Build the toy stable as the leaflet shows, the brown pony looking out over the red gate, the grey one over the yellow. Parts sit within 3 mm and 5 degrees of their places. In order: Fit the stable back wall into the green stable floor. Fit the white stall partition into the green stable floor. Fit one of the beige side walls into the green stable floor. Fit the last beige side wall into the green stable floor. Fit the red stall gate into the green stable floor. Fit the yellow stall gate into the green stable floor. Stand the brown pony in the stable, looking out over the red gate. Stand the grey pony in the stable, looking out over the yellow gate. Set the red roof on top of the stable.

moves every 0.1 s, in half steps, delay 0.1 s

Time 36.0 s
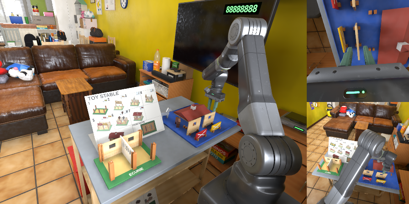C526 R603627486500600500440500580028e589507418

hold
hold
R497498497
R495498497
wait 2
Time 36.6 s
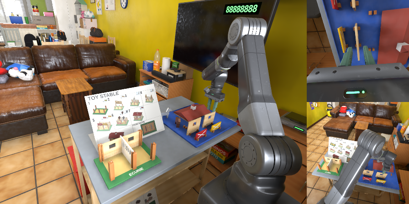C526 R602627486500600500440500580028e589507418

hold
R500514497
R499528496
R499536496
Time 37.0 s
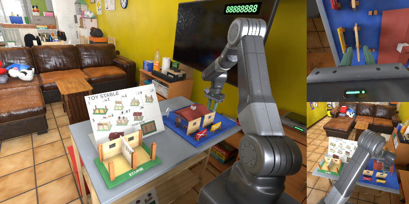C526 R602629486500600500440500580028e589507418

R499534498500502500500
R500530497
R500522497500500500500
R500510497
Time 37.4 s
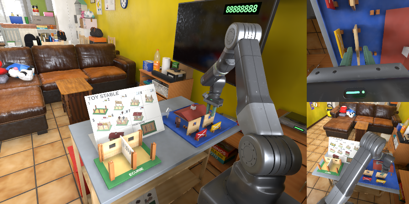C526 R602636486500600500440500580028e589511422

hold
hold
R499498496500500500472
hold
R499500498
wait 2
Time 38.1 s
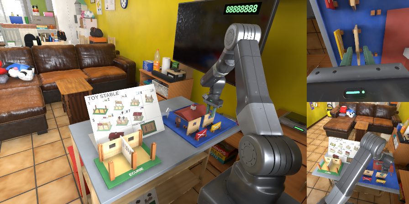C526 R602637486500600500440500580024e588512423

hold
hold
hold
R500478497
R499458496
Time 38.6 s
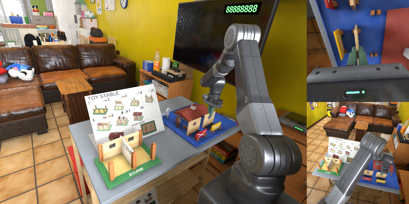C526 R602638486500600500440500580004e588512423

R494438481500496500500
R487430466500490500500
R476432442500480500500
R464440422500474500500
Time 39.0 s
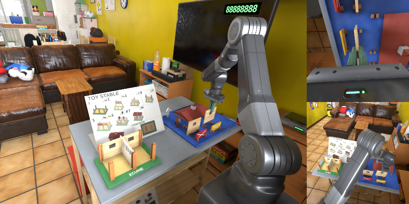C526 R601626483500600500437500578004e588505415

R453450413500470500500
R447458411500466500500
R439466412500464500500
R435470413498464501500
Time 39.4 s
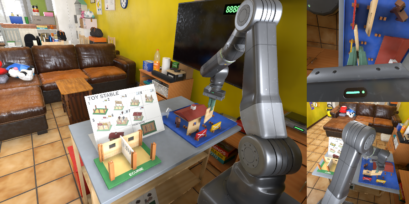C526 R592615466500600501422500562004e584493398

R432474416497464500500
R428478420497462500500
R424480425500462500500
R423482430500462500500
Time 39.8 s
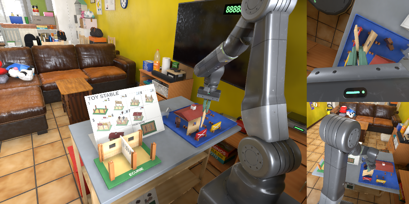C526 R577610448501600500408501539004e580486382

R418486433498462501500
R415488436498462501500
R412488442498462501500
R409490447498464501500
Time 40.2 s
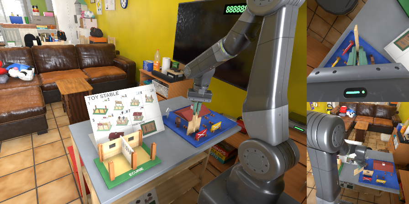C526 R560607433501600500401501511004e577482370

R405492452498464501500
R402494455498462501500
R399496461500462503500
R396498466500462503500
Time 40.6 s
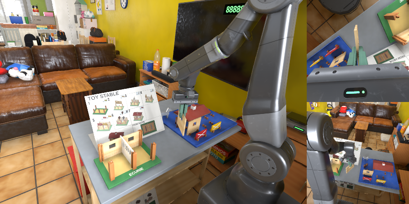C526 R540605423501600500401501484004e572482365

R393500471498464501500
R392502477498464501500
R396506484498466501500
R403508489500470500500
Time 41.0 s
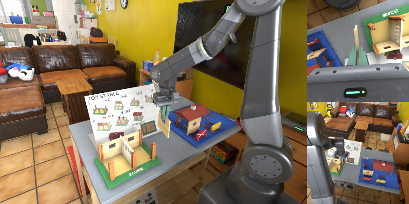C526 R518605416501600500410500457004e563484365

R427512495500478500500
R452514500500486503500
R477510501500492503500
hold
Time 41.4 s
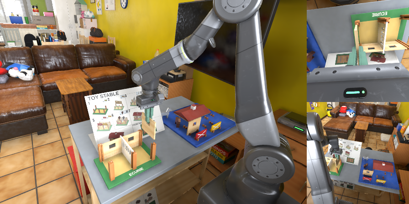C526 R502608415501600500418500442004e552488367

hold
hold
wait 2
R506498500
hold
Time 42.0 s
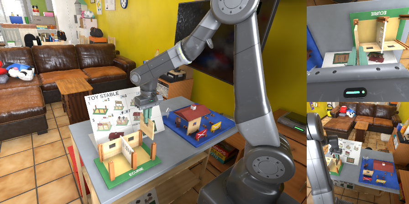C526 R501608415500600500419500441004e552489367

hold
hold
R503512500
R504524499
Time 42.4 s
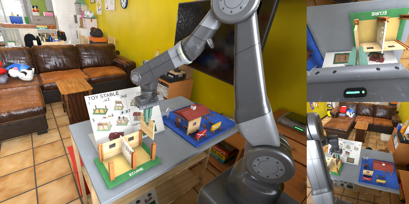C526 R501608415500600500419500441004e552488367

R504530499
R502530499
R502540499
R502552499
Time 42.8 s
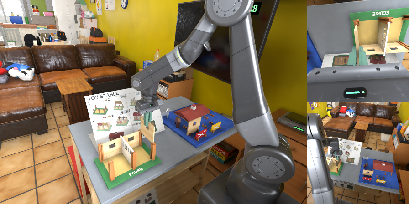C526 R501614415500600500419500441004e548490369

R503562500
R503564500
R503560500
R502550499
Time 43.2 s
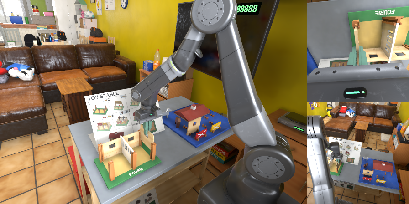C526 R501627415500600499419500441004e541496374

R502536499
R503522500
R504510499
hold
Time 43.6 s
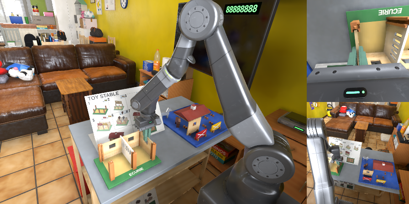C526 R501636415500600500419500441004e535500377

hold
hold
R503500500500500500523
hold
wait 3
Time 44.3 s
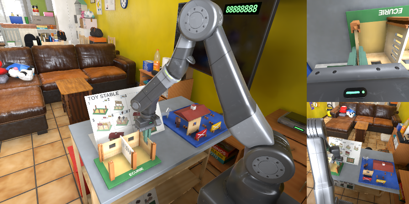C526 R501636415500600500419500441008e535500377

R502498499
hold
hold
hold
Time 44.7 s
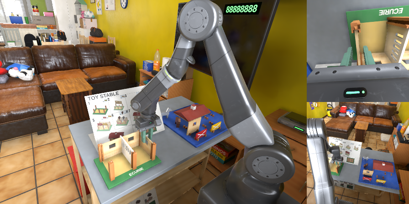C526 R502636415500600500419500441027e535500377

R502480499
R503458500
R514436507500508500500
R527426516500516500500
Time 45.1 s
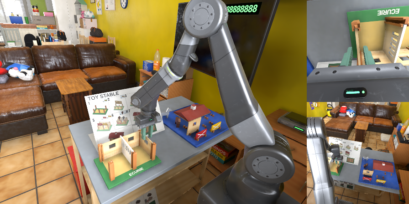C526 R502630415500600500419500442027e538498375

R543434528500526500500
R557452538500534500500
R562470541500538500500
R564478540500538500500
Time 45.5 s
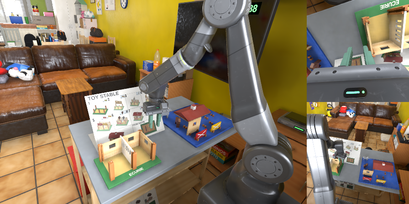C526 R511618422500600500408500460027e550491374

R562486541500538500500
R562492541500538500500
R564496540502538499500
R564498540502538499500
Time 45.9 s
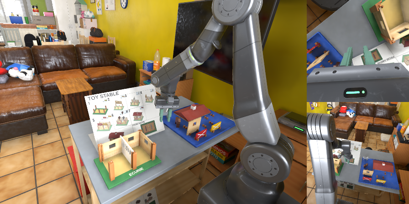C526 R525616431499600499401499488027e557489377

R561502540502540499500
R561504540500540500500
R562506541500538500500
R564506540502538499500
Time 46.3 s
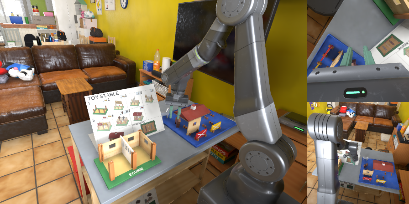C526 R538616440499600500402499517027e562489381

R562508541502538499500
R561510540500538500500
R561512540500538500500
R562514541502538499500
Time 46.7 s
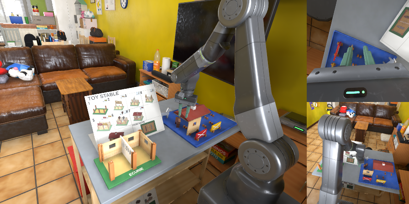C526 R551618449499600499410500544027e566491388

R564516540502538499500
R561516540500538500500
R558518537500536500500
R556522534502534499500
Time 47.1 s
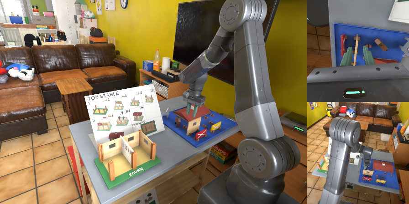C526 R564622458499600500427500568027e571494396

R544522526502526499500
R529518518502518499500
R515510508502510499500
hold
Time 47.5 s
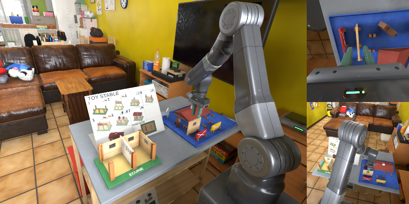C526 R572627463500600500440500580027e574497403

R500498497500500500500
hold
R499500498
R499514498
R499528498
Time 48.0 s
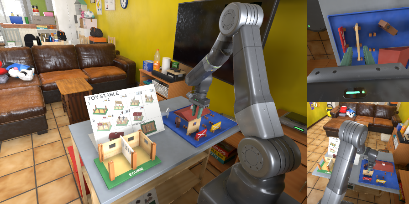C526 R573627464500600500440500580027e574498404

R500536497
R502536499
R500530497
R500522497
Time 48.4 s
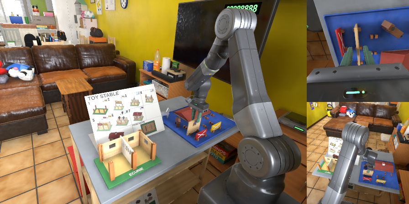C526 R573635464500600500440500580027e572501408

R500512497
hold
hold
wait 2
R500498497
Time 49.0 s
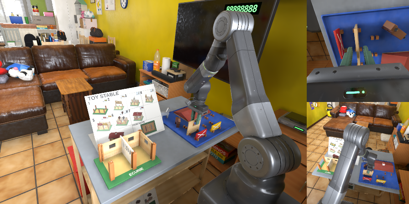C526 R573637464500600500440500580027e572503410

R499498496
R497498497
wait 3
R500498497500500500472
hold
hold
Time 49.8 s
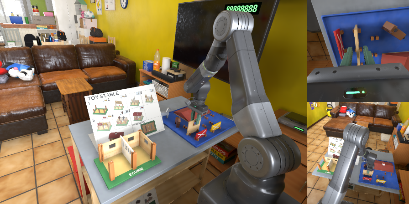C526 R572637464500600500440500580027e572503410

hold
hold
hold
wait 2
R500478497
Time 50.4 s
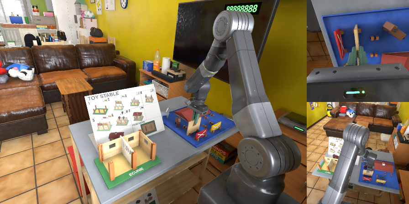C526 R572637463500600500440500580004e572503410

R497456497
R487434488500494500500
R469422477500488500500
R447424461500480500500
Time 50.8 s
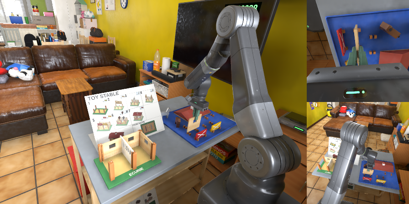C526 R571629463500600500439500579004e573498404

R428436448500472500500
R417448442500468500500
R412458439500466500500
R411466437498464501500
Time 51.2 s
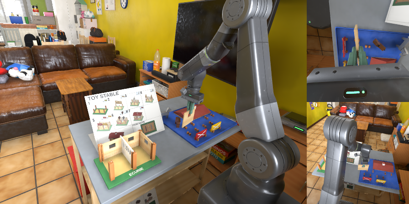C526 R557615453500600500425500566004e570490389

R409472436498464501500
R409476436498464501500
R408478434498464501500
R408482434498464501500
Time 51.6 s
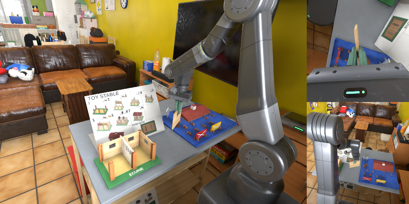C526 R538609439500600500410500544004e565487378

R407484436500464500500
R407486436500464500500
R408488434498464501500
R408490434498464501500
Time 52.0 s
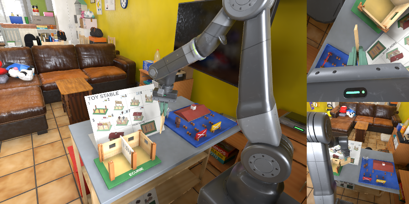C526 R518605425501600500402501518004e560486370

R407492436500464503500
R407494436498464501500
R407496436498462501500
R407498436498462501500
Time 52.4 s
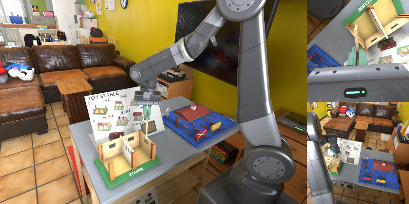C526 R498604411501600500400501491004e553487364

R407500436498464501500
R408502437500464503500
R409504436500464503500
R414506437500466500500
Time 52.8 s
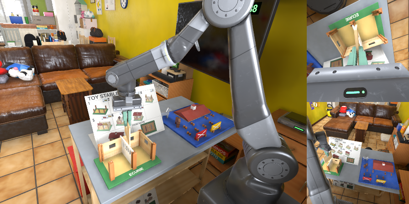C526 R478604398500600500407500464004e543491360

R420510442500468500500
R439516458498476501500
R464516473498484501500
R485510489
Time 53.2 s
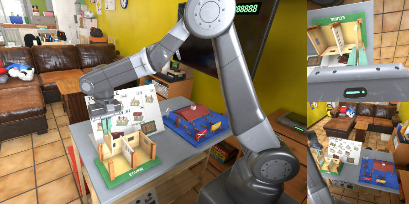C526 R460607385501600500417501444004e532497356

hold
hold
hold
hold
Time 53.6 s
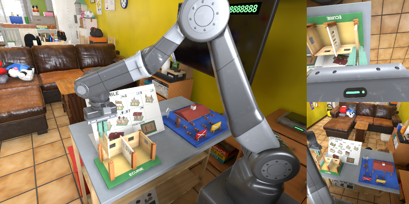C526 R458608384500600500419500442004e530498355

hold
R506498500
hold
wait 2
R503510500
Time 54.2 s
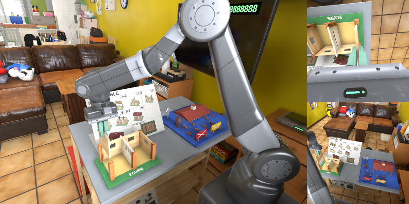C526 R459608384500600500419500442004e530498355

R504522502
R503530500
R503530500
R502540499
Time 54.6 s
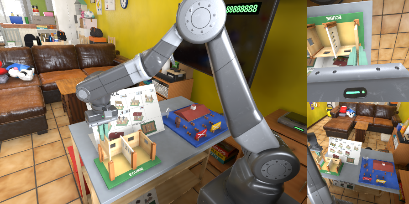C526 R459612384501600500419500442004e528500356

R503552500501500502500
R503562500
R503562500
R503558500
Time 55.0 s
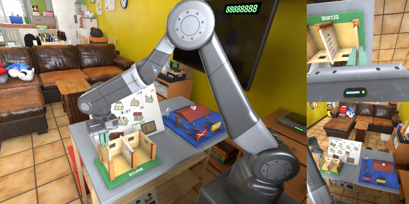C526 R459623384500600500419500441004e523504356

R503550500
R503536500
R503522500
R504510499
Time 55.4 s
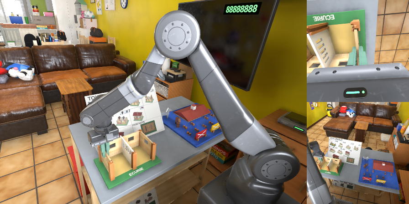C526 R459634384500600500419500441004e517509357

hold
R503500500500500500500
hold
R503500500500500500523
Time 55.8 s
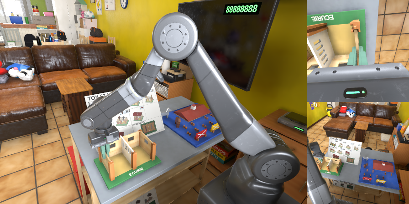C526 R459636384500600500419500441004e517510358

hold
hold
hold
hold
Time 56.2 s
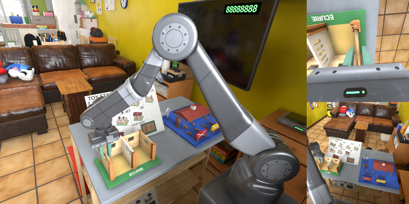C526 R459636384500600500419500441027e517510358

hold
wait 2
R503480500
R503460500
R506446500
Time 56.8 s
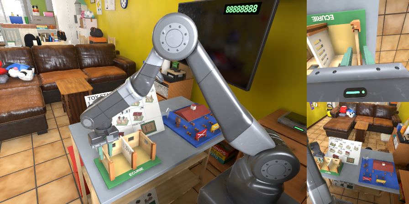C526 R459635385500600500419500441027e517509358

R514444504500504500500
R537452518500514500500
R563464533500522500500
R583476544500528500500
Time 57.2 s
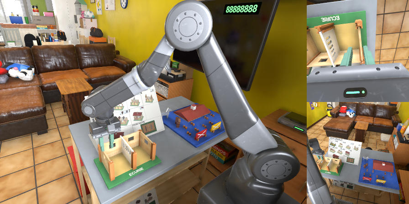C526 R462624386500600500416500445027e525503357

R593486549500532500500
R597492551500534500500
R599496552500536500500
R599500552500536500500
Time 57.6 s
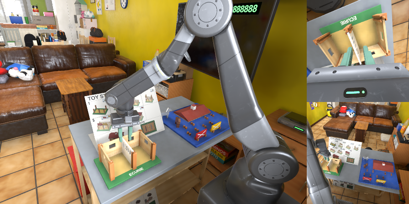C526 R481621396499600500406499466027e536495362

R599504552502534499500
R597504551502534499500
R597506551500534500500
R597506551500534500500
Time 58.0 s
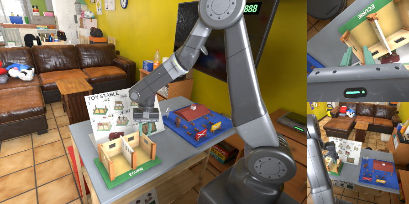C526 R501621408499600500400499491027e545491368

R597508551500536497500
R597510551500534497500
R596512552502534499500
R597512551502534499500
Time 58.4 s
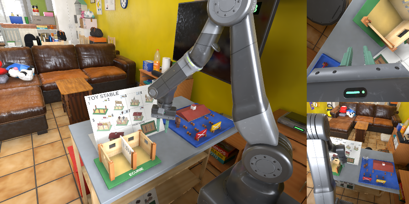C526 R522623419500600500401500517027e553490374

R597514551502534499500
R594514550500534500500
R594516550500534500500
R596516552502534499500
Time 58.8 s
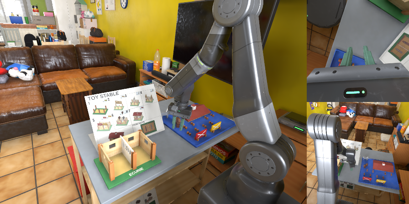C526 R542626430499600499409500542027e560490383

R596518552502534499500
R594520550502534499500
R593522549502534499500
R589526547500532497500
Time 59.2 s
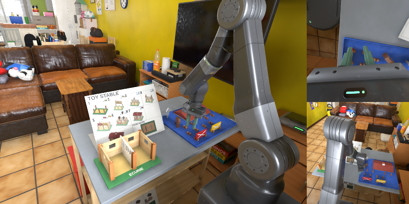C526 R563631441499600500423500564027e568493393

R581526544500528497500
R560526532502522499500
R537522518502514499500
R516514510502506499500
